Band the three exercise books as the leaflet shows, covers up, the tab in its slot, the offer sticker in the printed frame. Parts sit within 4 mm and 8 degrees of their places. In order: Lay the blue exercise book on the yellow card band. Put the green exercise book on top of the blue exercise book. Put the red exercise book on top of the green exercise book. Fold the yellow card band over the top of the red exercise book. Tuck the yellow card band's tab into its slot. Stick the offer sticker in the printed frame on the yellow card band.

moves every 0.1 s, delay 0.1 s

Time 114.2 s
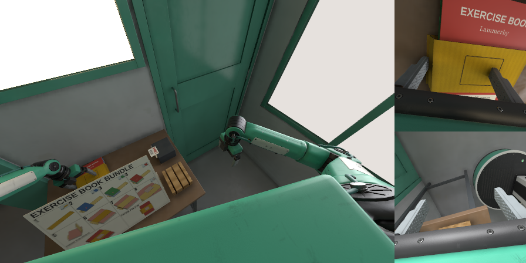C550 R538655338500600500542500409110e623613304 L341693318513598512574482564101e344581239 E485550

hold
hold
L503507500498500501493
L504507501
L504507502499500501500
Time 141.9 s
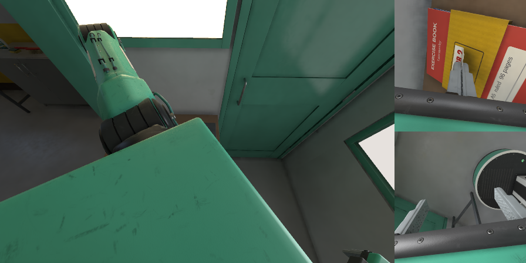C555 R614653223500600500424500436110e604611132 L414686399494581559509559420000e420549372 E560554

L500501498494501500500
L500502497490500499500
L500503496485500498500
L500505495483500498500
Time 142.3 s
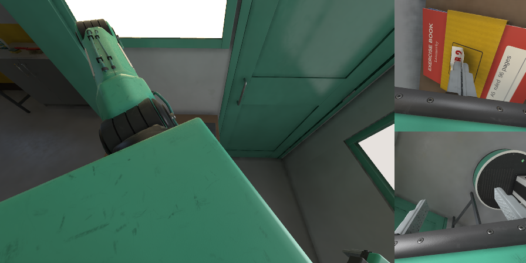C554 R614653223500600500424500436110e604611132 L414686399495586550509551414000e420547372 E560554

L500505495481500499500
L500506494480500499500
L500505495481500498500
L500505496482500498500
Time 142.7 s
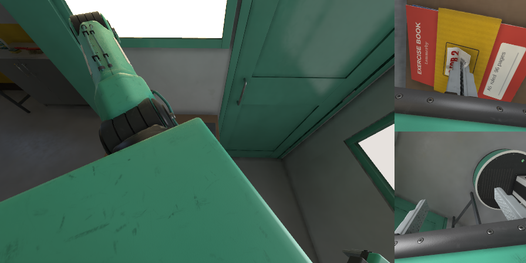C554 R614653223500600500424500436110e604611132 L414687398498596527510527404002e420543371 E560554

L499505497483500499500
L499506499485500499500e491512496
L499507500489500499500
L499506501493500500500
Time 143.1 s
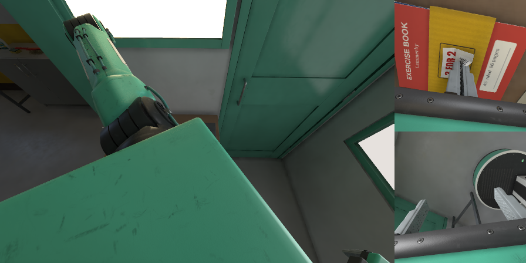C554 R614653224500600500424500436110e604612132 L414688397500600504511504401002e416544369 E560554

L499505499495500500500
hold
hold
L500503500500500500507
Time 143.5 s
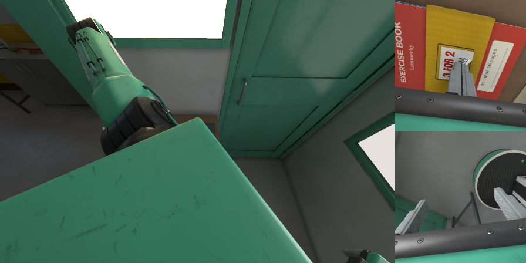C554 R614654223500600500424500436110e604611132 L414689397501600498511498401000e416546369 E560554

L500502499499500500500
L500502498498500499506
L500502496498500499500
L500501495497500500508
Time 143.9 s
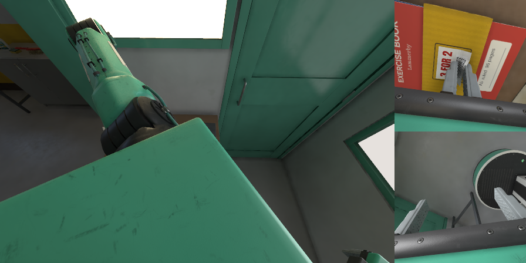C554 R614654223500600500424500436110e604611132 L414689397501600497511496401010e416547369 E560554

L500501494496500500500
L500501494496500499506
L500501493496500499500
L500501495497500500500
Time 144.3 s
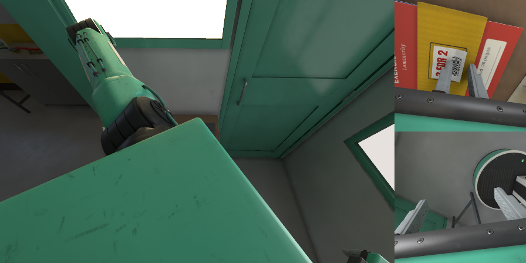C554 R614654223500600500424500436110e604611132 L414689395502600492511492401025e416547369 E560554

L501501495
L501500495
L500498496500500500500
L500496498502501500500
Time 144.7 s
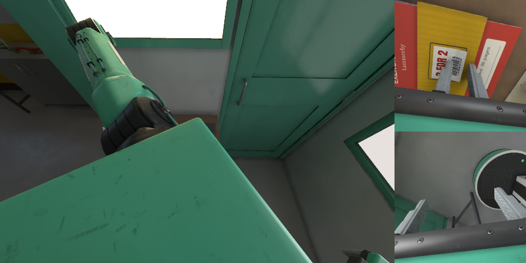C555 R614653223500600500424500436110e604611132 L415689394502600491511491401025e416547369 E560554

L500495501504500500500
L499496505506500500500
L499498509506500500500
L499500511505500500500
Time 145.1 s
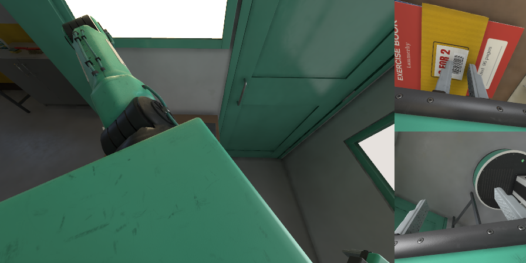C555 R614653223500600500424500436110e604611132 L414687396501600497510497401024e415545368 E560554

L499502509504500501500
L499503505
L499504501501500500500
L499503499
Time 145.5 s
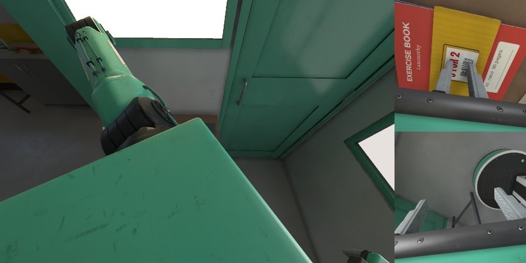C555 R614653223500600500424500436110e604611132 L414689399500600501511501401024e416546368 E560554

L500499499
L500494499500500500513
L499481499
L499467499500500500527
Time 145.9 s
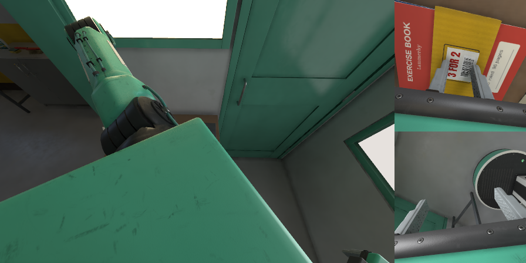C555 R614653223500600500424500436110e604611132 L414688399500600501511501401038e416546368 E560554

L499455498
L500451498500500500518
L500458499
L500470499
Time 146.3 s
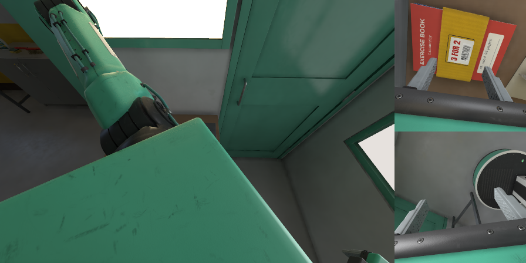C554 R614653223500600500424500436110e604611132 L414670399500600502510502401076e412531363 E560554

L500485499
hold
hold
L500499499
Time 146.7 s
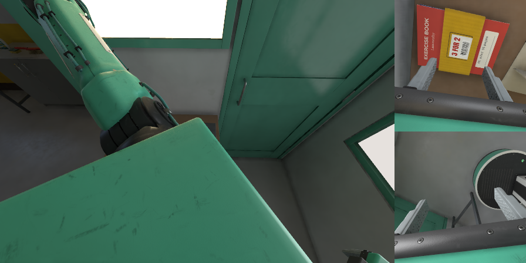C555 R614653223500600500424500436110e604611132 L414664399500600501510501401076e411525360 E560554

L499498498500500500503
L493497497
L486496495501500500509
L477494492e492495491
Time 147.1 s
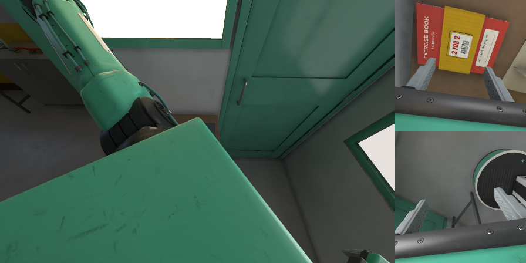C555 R614653223500600500424500436110e604611132 L412664399500600501510501401087e410525359 E560554

L472492490500500500503e489495488
L474493492e489496488
L481495494e491499491
L490497496e496500496
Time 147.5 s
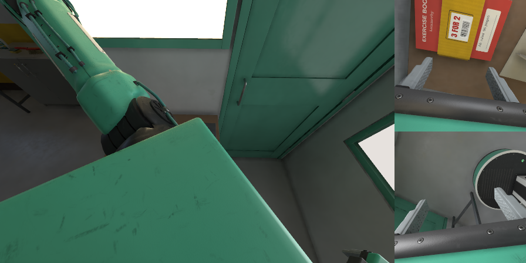C554 R614654223500600500424500436110e604611132 L402662396500600502510502401090e406523355 E560554

Le499500499
hold
hold
L500501500500496500500
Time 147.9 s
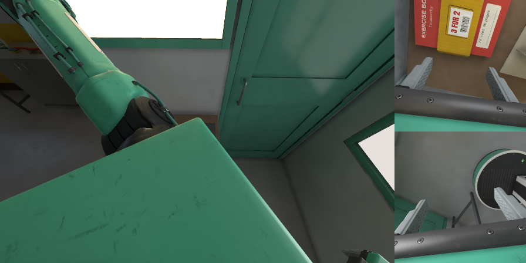C555 R614654223500600500424500436110e604611132 L401661395500600501510501401090e405523353 E560554

L500503502499491499500
L501505505499486499500
L501506506499482500505e501511506
L502508507498480500500
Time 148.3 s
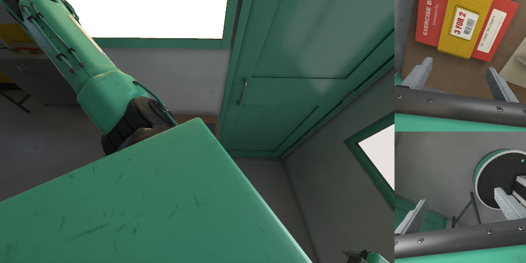C554 R614654223500600500424500436110e604611132 L401663397501600500525500403090e406525355 E560554

L502508507498480499500
L502509507498481499500e499514504
L502509507499481499504
L501510507499480499500e498515503
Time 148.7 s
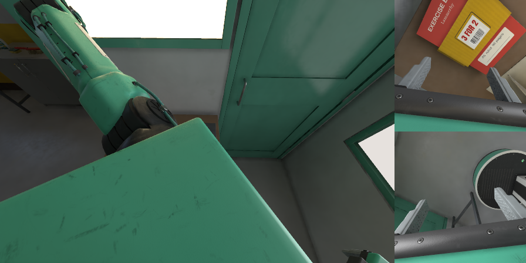C555 R614654223500600500424500436110e604611132 L402667401503600498552496414099e406530357 E560554

L501511507498480499500e500515504
L502511508499481498500e501517506
L502512508499480498500e501517505
L502512508499480498500e502517506
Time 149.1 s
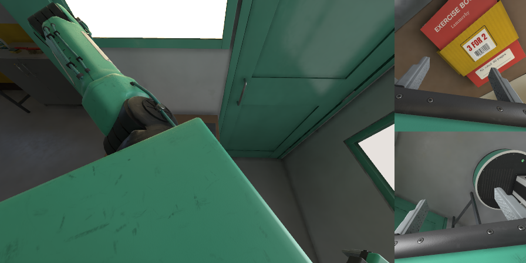C555 R614654223500600500424500436110e604611132 L403672404507600497574493433099e406537359 E560554

L503513507499480498500e504518508
L502514507499480499500e503518506
L502515508499481499500e503519505
L502516508500481498500e508518509
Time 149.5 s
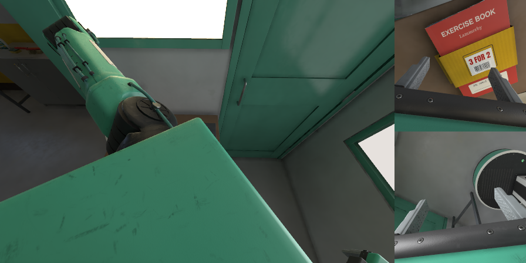C555 R614654223500600500424500436110e604611132 L404679408510599497590489458099e407544361 E560554

L502516508500481498500e508518509
L501512507500484499500e504515505
L502508505500488499500e502510502
L500504501
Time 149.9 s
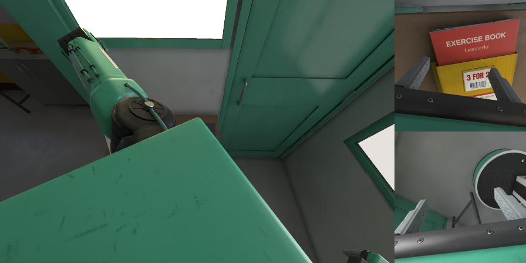C555 R614654223500600500424500436110e604611132 L404685411513599499597487482099e409551364 E560554

hold
hold
hold
R500502499 L500501499
R500507499e501507501 L500506499e500508500
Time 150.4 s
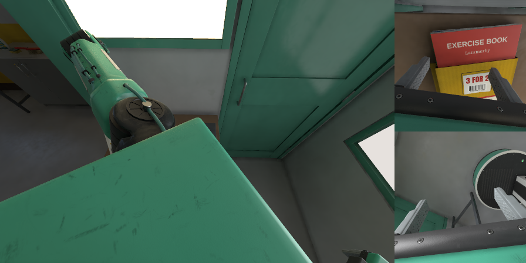C555 R614654223500600500424500436110e604611132 L405686412514599499598486484099e409553364 E560554

R499512499e501513501 L500511499e499513499
R499512498e501514501 L499511499e499513499
hold
hold
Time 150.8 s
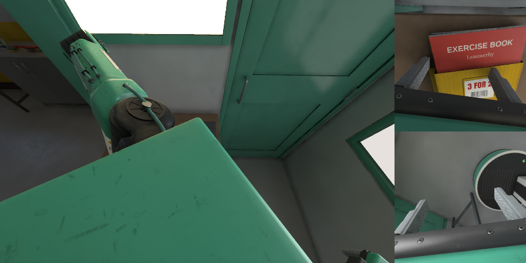C555 R614654223500600499424500436110e604611132 L404686412514599499598486484099e409552364 E560554

R500499499
hold
hold
L500501499
L500502498
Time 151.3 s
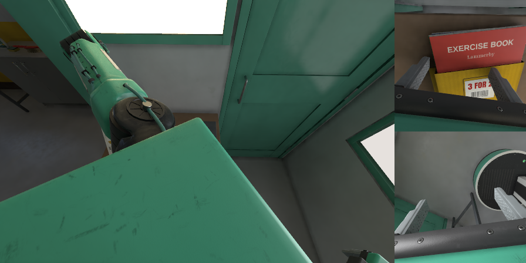C555 R614654223500600500424500436110e604611132 L404686412514599499598486484099e409553364 E560554

L500502498
L499502499500499500500
L499502499
L500502499500500501497
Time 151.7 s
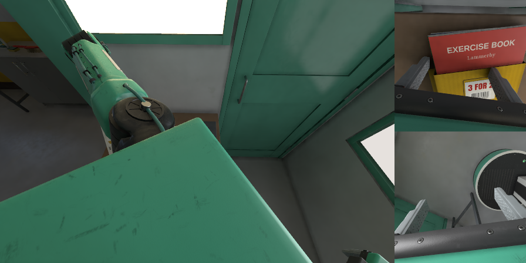C555 R614654223500600500424500436110e604611132 L405687412514599499598486485099e410554365 E560554

hold
L500502499500500501494
hold
L500502499
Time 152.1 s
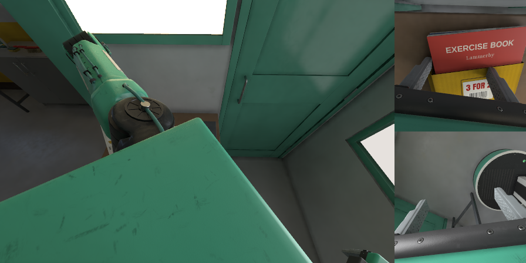C554 R614654224500600500424500436110e604611132 L405687412514599499598486485091e410554365 E560554

hold
L501502499
hold
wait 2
L500502499500500501503
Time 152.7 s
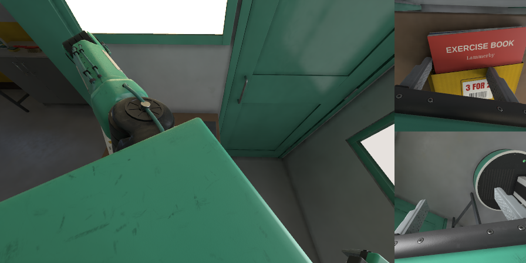C554 R614654224500600500424500436110e604611132 L405687412514599499598486485090e410554365 E560554

L500501499
L499500499
L499496499500500500500
L498489498500500500503
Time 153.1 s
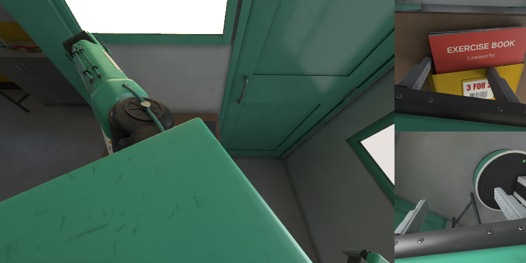C555 R614654223500600500424500436110e604611132 L405687412514599498598486485093e410554365 E560554

L495480495
L492473490e479481480
L486468483e474478474
L482465478500500500504
